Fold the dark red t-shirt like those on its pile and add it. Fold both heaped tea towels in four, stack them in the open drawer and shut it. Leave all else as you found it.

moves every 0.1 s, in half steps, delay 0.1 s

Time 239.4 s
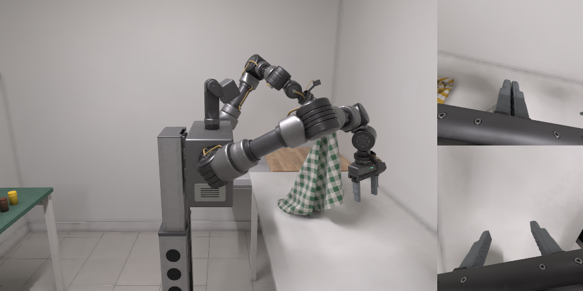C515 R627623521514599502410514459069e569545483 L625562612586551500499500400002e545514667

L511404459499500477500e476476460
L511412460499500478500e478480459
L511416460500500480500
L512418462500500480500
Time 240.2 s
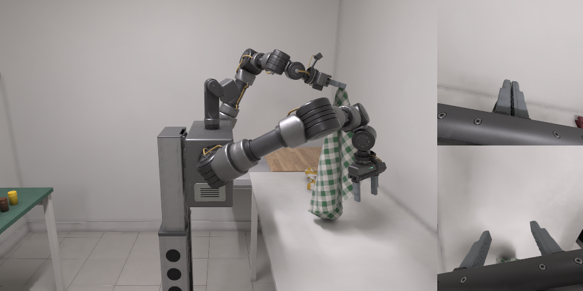C515 R627623521514599502410514459069e569545483 L629530596596528500500500400002e538508652

hold
hold
hold
hold
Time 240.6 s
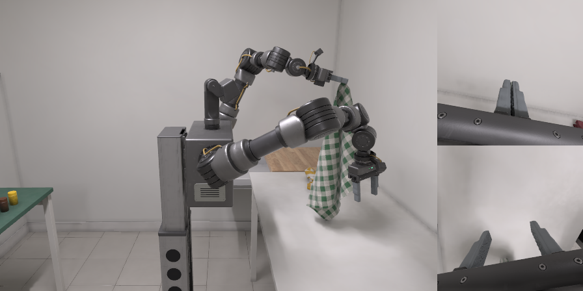C515 R627623521514599502410514459069e569545483 L629528595597526500499500400002e537508650

hold
hold
hold
hold
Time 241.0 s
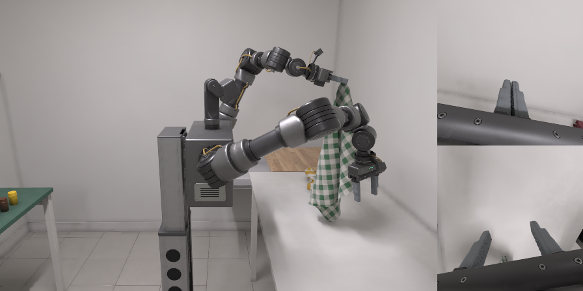C515 R627623521514599502410514459069e569545483 L629528595597526499499500400002e537508650

hold
hold
hold
hold
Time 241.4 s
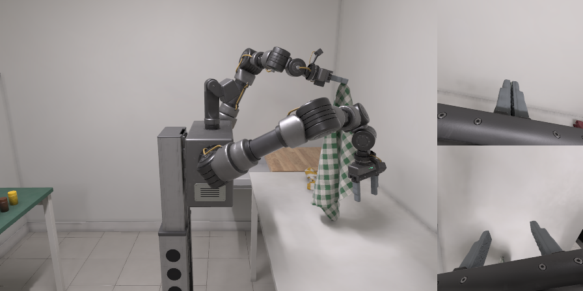C515 R627623521514599502410514459069e569545483 L629528595597526500499500400002e537508650

hold
hold
hold
hold
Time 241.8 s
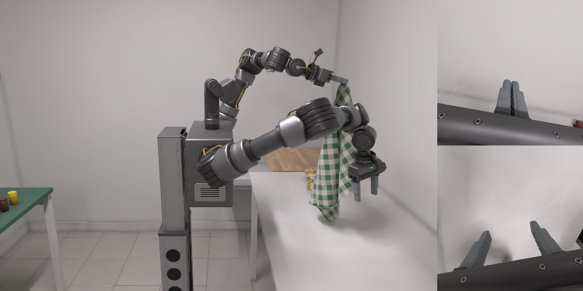C515 R627623521514599502410514459069e569545483 L629528595597526500499500400002e537508650

hold
hold
L500498500
hold
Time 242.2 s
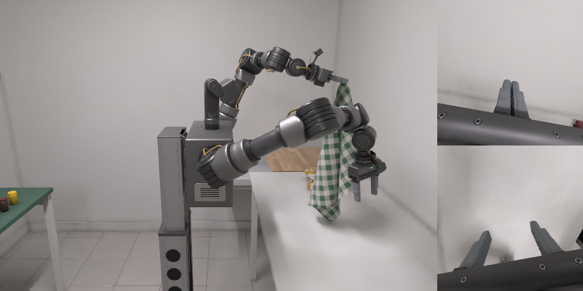C515 R627623521514599502410514459069e569545483 L629528595597526500499500400002e537508650

hold
hold
hold
hold
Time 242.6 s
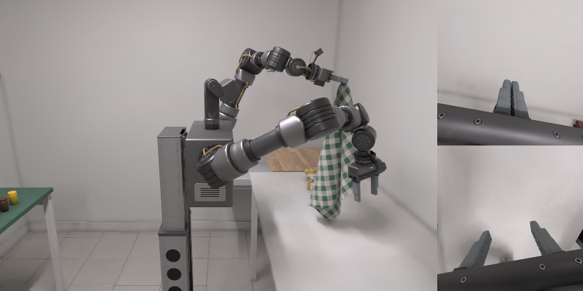C515 R627623521514599502410514459069e569545483 L629528595597526500499500400002e537508650

hold
hold
hold
hold
